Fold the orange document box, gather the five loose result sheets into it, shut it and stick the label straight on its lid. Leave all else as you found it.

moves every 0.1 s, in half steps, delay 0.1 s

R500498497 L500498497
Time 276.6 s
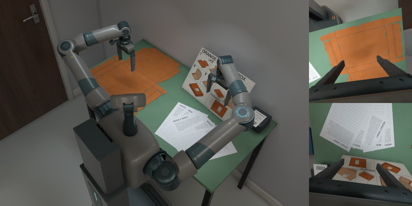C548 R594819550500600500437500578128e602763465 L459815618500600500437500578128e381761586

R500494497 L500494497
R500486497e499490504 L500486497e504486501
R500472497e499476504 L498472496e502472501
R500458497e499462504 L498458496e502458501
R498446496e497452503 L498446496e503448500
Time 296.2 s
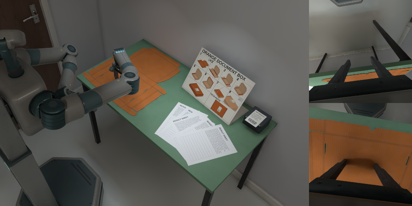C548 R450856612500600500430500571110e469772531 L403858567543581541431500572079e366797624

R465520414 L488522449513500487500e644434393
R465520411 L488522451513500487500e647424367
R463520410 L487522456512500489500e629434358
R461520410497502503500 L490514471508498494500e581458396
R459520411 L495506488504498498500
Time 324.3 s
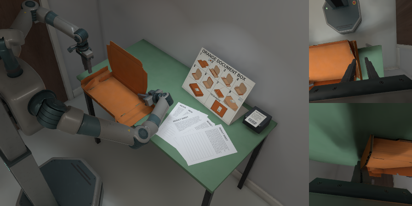C548 R479851588439549562428498431002e482807471 L395830621502600497431503573034e318740653

L494546573464500465500
L501560545458500460500
L510576513452500452500
L524572484453498453500e456590487
L542548459465496463500
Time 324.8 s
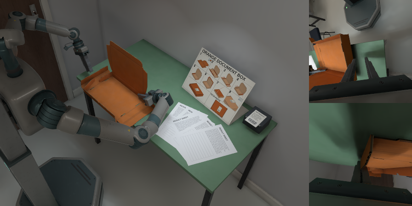C548 R479851588439549562428498431002e482807471 L395844633535586462441552562034e293757652

L558518439478498476500
L567498429486500486500
L563488430
L557488438502500501500
L546498448519500518500e581458513
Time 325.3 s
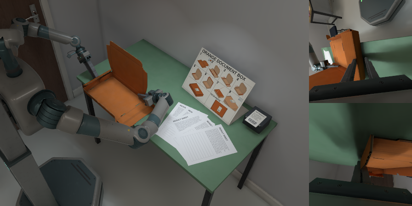C548 R479851588439549562428498431002e482807471 L407846622548572450450569552035e294767651

L529508462539502538500e616422514
L519518474553502552500e650402508
L512530486559500557500e671410494
L504534498557498553500e669430479
L499536504549500544500e649456471
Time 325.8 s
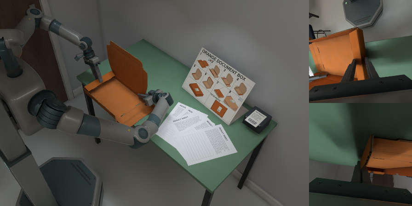C548 R479851588439549562428498431002e482807471 L412847615526593472436538567035e319753653

R497524497 L495534506537500534500e615476471
R496508499 L491530511526500525500
R496500502 L490522512518500515500
R496498502 L491512511
R496498499
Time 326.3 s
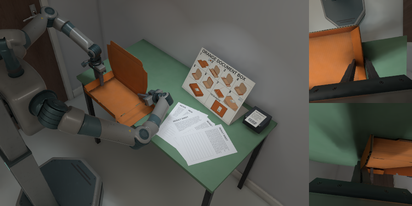C548 R479851588439549562428498431002e482807470 L412854616501600499431502573034e342747648

hold
hold
hold
R501502496498500499521 L492500504502500501465
R508500491 L489500507
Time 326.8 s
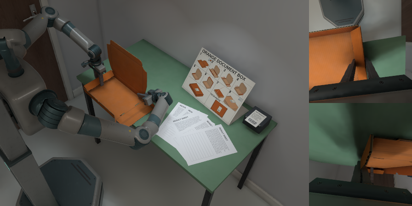C548 R478851588439549563427498431002e482807470 L412854617501600500431501573034e343746648

R529484465500500497500
R557466435 L495496503
R575454414503500497500e522464448
R568450409
R514448423500502497500
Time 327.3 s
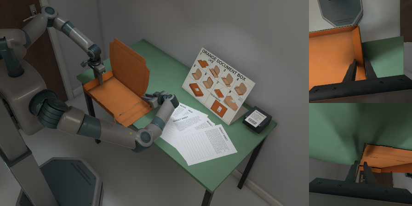C548 R489845577440550563427499432023e485803463 L410854618500600501431499573027e342746648

R451446443495504496500
R397452474494510495500
R371462502494516495500
R358476527495522496500e496494458
R358484543497528497500e499496486
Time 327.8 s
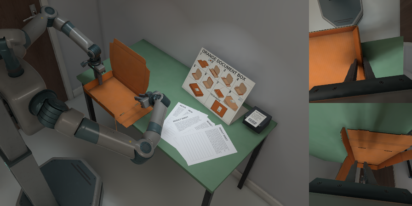C548 R474835569448555565422500438023e486798444 L410854618500600501431499573021e342746648

R364488551497530500500
R374490554499530502500
R381492555500530500500
R386494559500530500500e465580564
R390496560500532500500e436616580
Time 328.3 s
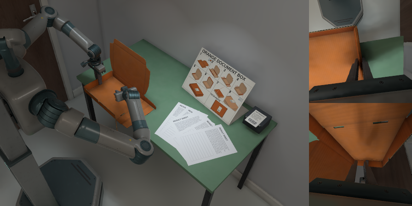C548 R445834580465557574410500457023e485800445 L410854618500600501431500573013e342746648

R387500567500538500500e410636602
R383502574500544500500e388636625 L498498499
R380506582500548500500
R381508586500550500500
R386516587501548498500
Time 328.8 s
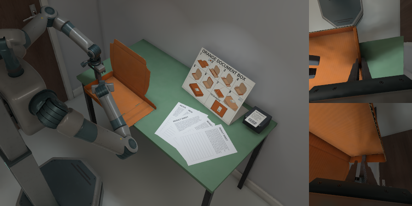C548 R419835596489557581401499487023e465828469 L410855618500600501431500573008e342746648

R391524584500544497500
R423520558500530497500
R460510529
hold
hold
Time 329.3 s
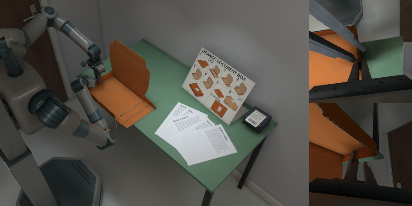C548 R401838610509557582401500512023e433843493 L410855618500600501431500573008e343746648

hold
hold
hold
R500500497 L498496496
R501502496 L498494496
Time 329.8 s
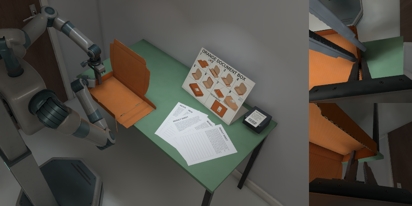C548 R401838610509557582401500511023e433843493 L410855618500600501431499573008e342746648

hold
R501500496
hold
hold
R498506499500500500476
R497514500 L500498497
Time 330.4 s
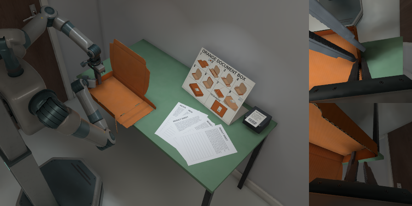C548 R401839610509557582401500511023e433843493 L410854618500600501431499573008e342746648

R497522500 L498504499
R498528499 L496512502
R500538497 L493516502
R502548494 L492520504499500502500
R504552495e504504483 L492522504
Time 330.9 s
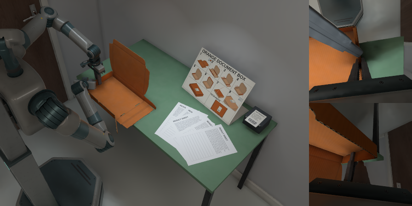C548 R401841610509555583401500511000e432844490 L410855618501600501431500573008e342747648

hold
hold
hold
hold
R505542497
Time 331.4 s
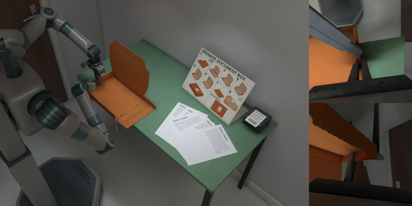C548 R401842610509552585401500511000e433845488 L410856618501600501431500572009e342747648

R505516497 L494508501
R503490497 L496500499
R503484500 L496498499
R498482499
hold
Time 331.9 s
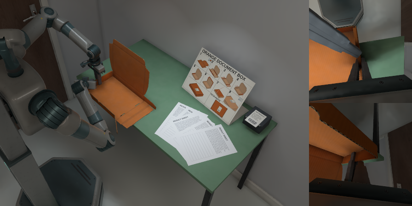C548 R401841611509557582401500511000e433844491 L410856618501600500431500573009e341747649

hold
L498498496
hold
hold
R501500498 L503500497
hold
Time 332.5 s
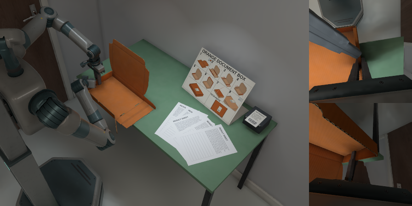C548 R401840610509557581401500511000e433843492 L409855618501600500431500573009e341747649

hold
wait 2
R500502497
R500508497
R500516497 L500502497
R500526497 L498504499
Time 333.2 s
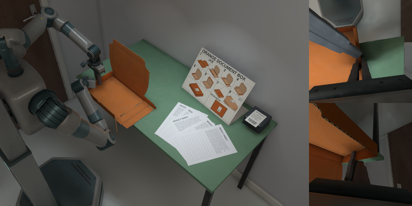C548 R401840610509557581401500511000e433843492 L410856618501600500431500573009e342747648

R501536496 L497512500
R503550497 L496520502
R503554497 L496522502
hold
hold
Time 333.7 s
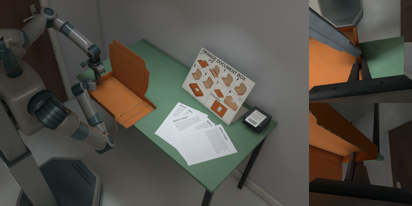C548 R401842610509553584401500511000e432845488 L410856618501600500431500573009e342748648

R504548498
R503518500e509492523 L498512499
R503488500 L500502497
R502482501 L500500497
hold
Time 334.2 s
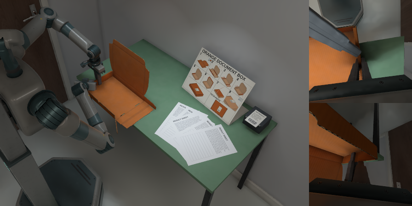C548 R401842610509554584401500511000e433844489 L410856618501600500431500573009e342748648

hold
L497498495
R498496496
hold
hold
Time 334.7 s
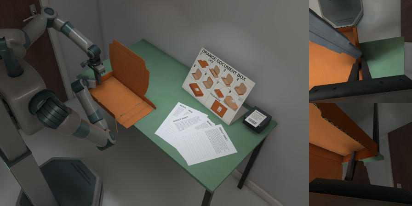C548 R401840610509557582401500511000e433843492 L410856618500600500431500573009e341747649

R534486469489504519500
R567474439479506537500
R593468413477508543500
R597474406478510539500e578472448 L501500496
R601482404479512532500 L495500491
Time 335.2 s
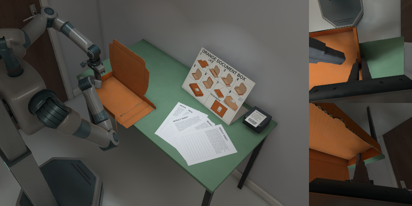C548 R411836602501566576402484515000e440841489 L410856618500600500431500573009e341747648

R601486407480514527500 L490498484500498500500
R602490408481514523500 L489498485
R602492408482514522500 Le508496496
R604494410482514519500
R606496411483514517500
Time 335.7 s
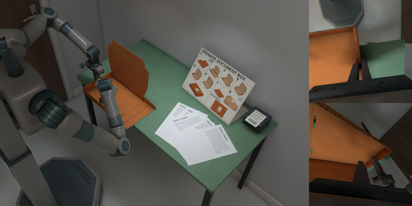C548 R434833582493576565410467528000e456835473 L408856616501600500430500572009e341747649

R607498415484514516500
R608500418484514516500
R609502422486514514500
R614502426484514513500
R618504434485514511500e531462450
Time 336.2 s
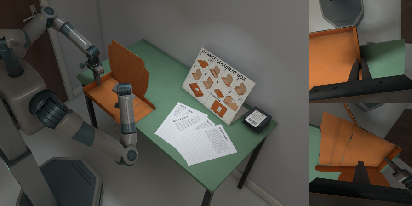C548 R459833563489582556419460542000e467826455 L409856616501600500430500572009e341747649

R621506445487514510500e528464466
R624510463488514508500e527466486 L498500499
R627512486489512507500e531466510
R620514519491508505500e531470547
R609516554495506503500
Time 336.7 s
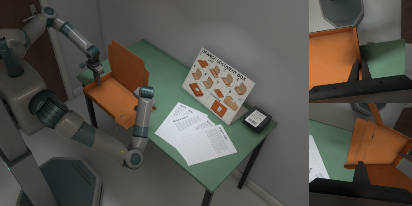C548 R487835552487586549427458554000e474818448 L409856616501600500431500572009e341747649

R589518587
R568520603
R533532582
R506546549498502496500
R489560522
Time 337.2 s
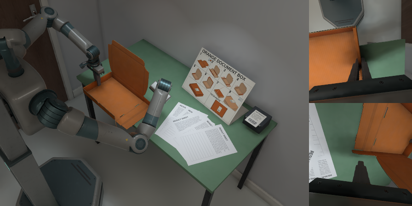C548 R506840569486587547429458557000e478813467 L409856616501600500431500572009e341747649

R483560512
R471542491
R458518473
R451502456
R452498455
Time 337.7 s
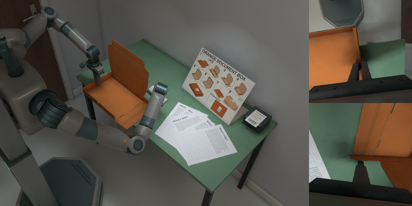C548 R502851571487588546429459558000e474818466 L409856616501600500431500572009e341747649

R466500469
R482500485
hold
hold
R498498499
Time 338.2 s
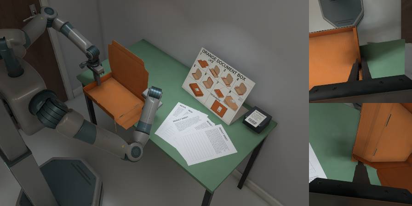C548 R495851564488588547429459558000e472821459 L409856616501600500431500572009e341747649

hold
hold
hold
R497496500 L497500500
hold
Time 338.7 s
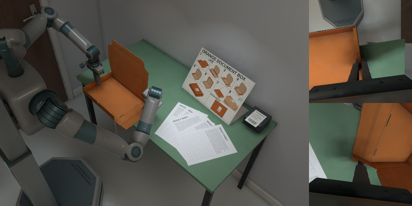C548 R495851564488588546429459558000e472821459 L409856616501600500431500572009e341747649

hold
hold
R457498485
R417498478
R390498494
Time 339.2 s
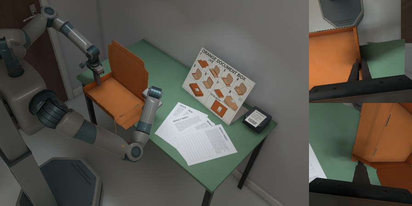C548 R493851564487588546429459558000e472821458 L408856616501600500431500572009e341747649

R391498524
R407498558502500501500
R432498579
R465498598
R490494599499500502500
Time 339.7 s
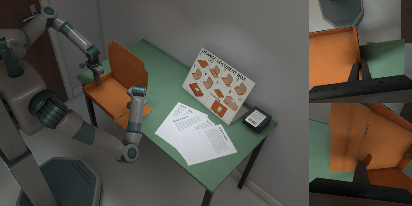C548 R472851570488587547429459558000e466827462 L408856616500600500431500572009e341747649

R489472548497500503500
R473448483496500505500
R458442429495500509500
R452454405493500512500e518490444
R447470396491500514500e523484428
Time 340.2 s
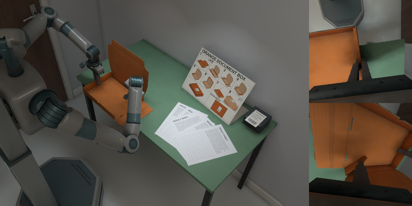C548 R467844576485588545431458559000e467826472 L408856616500600500430500572009e341747649

R446478393488498514500e532470415
R445486391487498515500e530466408
R445490391489498517500e519474409
R443494390490500515500e503486412
R443498390490500515500e492494413
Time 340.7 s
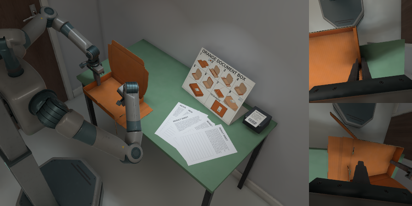C548 R456839556478589539435457562000e472820453 L408856616500600500431500572009e341747649

R442500392488498514500
R439504392490498512500
R438508393491498511500
R440516400494500510500
R455526432
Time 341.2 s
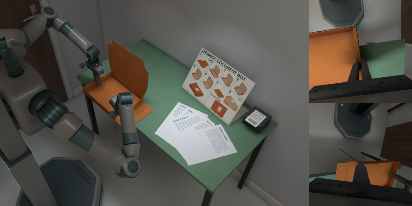C548 R443840529468589532439455565000e470818432 L408856616500600500431500572009e341747649

R474536463
R494548492
R509554508500498497500e477522496
R541540519509500486500
R570518525520500473500
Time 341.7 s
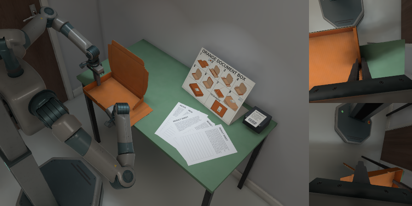C548 R438849521466589531440454566000e464819421 L408856616500600500431500572009e341747649

R592500527526502462500
R594496531526500462500
R577494554520500473500
R551496579
R514498602
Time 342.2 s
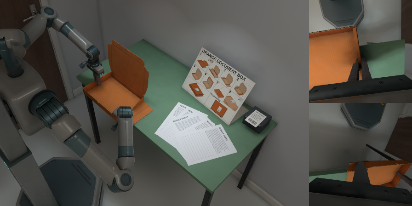C548 R456851528486588545430458558000e463818417 L408856616500600500430500572009e341747649

R483498605
R450496594
R430496572e481548598
R407496542e470546571
R399496518
